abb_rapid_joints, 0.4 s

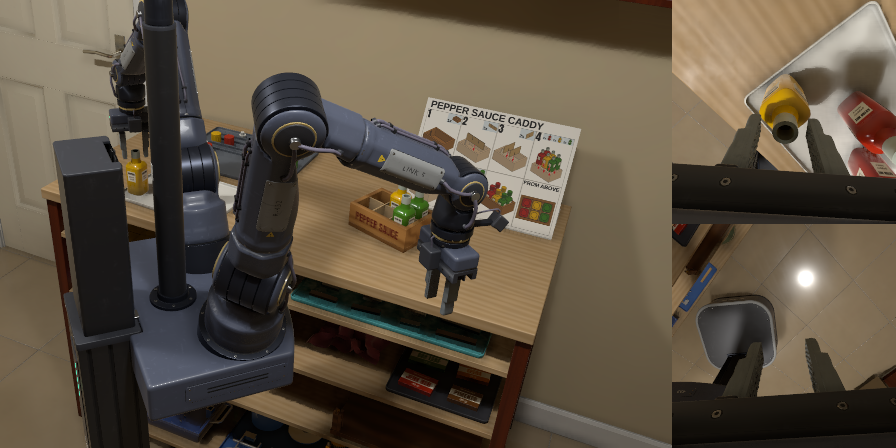R joints -48 2 -61 111 -20 65 -4, 350 -330 242, 0 0 -100, 0 -100 0, 40. L joints 84 18 -12 93 7 50 -12, 33 645 121, 0 0 -100, 100 -5 0, 43. Torso joints 585. Base. Camera -283 -1138 962, 40 77 -50, 90 -42 7
T_ROB_R: MoveAbsJ [-48.4,1.8,-60.8,110.9,-19.8,65.2,-4.3], vmax, fine, tool0;
T_ROB_R: g_MoveTo 39.9;
T_ROB_L: MoveAbsJ [84.1,17.5,-12.5,92.9,7.3,50.0,-11.9], vmax, fine, tool0;
T_ROB_L: g_MoveTo 43.1;
Set_torso [585.2];
Set_base [0.0,0.0,0.0];

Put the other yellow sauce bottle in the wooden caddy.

T_ROB_L: MoveAbsJ [84.1,17.5,-12.5,92.8,7.3,50.1,-12.0], vmax, fine, tool0;
T_ROB_L: g_MoveTo 0.1;
Set_base [0.0,-0.1,0.0];
